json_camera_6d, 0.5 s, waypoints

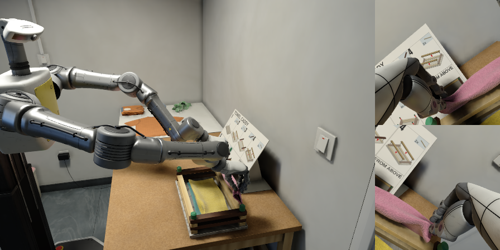R 203 242 1021, 23 88 42, 95 -29 9, 1, tips 16 37 135, 23 54 135, 6 54 137, -11 52 132. L 164 169 1201, 24 88 42, -95 29 -8, 1, tips 16 -35 134, 27 -50 134, 8 -55 138, -11 -51 132. Base. Camera 771, -2 -92 -39
{"right": {"position": [0.203, 0.242, 1.021], "rotation": [-0.196, -0.378, 0.905, 0.954, -0.289, 0.086], "gripper": 0.001, "thumb": [0.016, 0.037, 0.135], "index": [0.023, 0.054, 0.135], "middle": [0.006, 0.054, 0.137], "ring": [-0.011, 0.052, 0.132]}, "left": {"position": [0.164, 0.169, 1.201], "rotation": [0.190, 0.381, -0.905, -0.953, 0.292, -0.077], "gripper": 0.001, "thumb": [0.016, -0.035, 0.134], "index": [0.027, -0.050, 0.134], "middle": [0.008, -0.055, 0.138], "ring": [-0.011, -0.051, 0.132]}, "base": [0.000, 0.000, 0.000]}

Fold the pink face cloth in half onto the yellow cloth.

{"right": {"position": [0.203, 0.242, 1.021], "rotation": [-0.196, -0.378, 0.905, 0.953, -0.289, 0.086], "gripper": 0.000, "thumb": [0.019, 0.060, 0.126], "index": [0.021, 0.040, 0.130], "middle": [0.006, 0.045, 0.132], "ring": [-0.011, 0.052, 0.132]}, "left": {"position": [0.162, 0.167, 1.201], "rotation": [0.189, 0.381, -0.905, -0.953, 0.292, -0.077], "gripper": 0.000, "thumb": [0.019, -0.059, 0.126], "index": [0.022, -0.040, 0.130], "middle": [0.006, -0.045, 0.132], "ring": [-0.011, -0.052, 0.132]}, "base": [0.000, 0.000, 0.000]}
